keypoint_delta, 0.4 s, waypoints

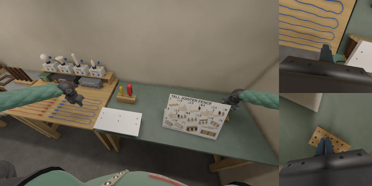R 727 778 509, 0 100 1, -34 -1 94, 6. L -469 680 497, 2 100 9, 98 0 -18, 0. Base. Camera 863, 0 74 68, 100 0 0

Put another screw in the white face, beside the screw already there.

R465348492498501506502501495 L500499500500500500500500500 B500500500
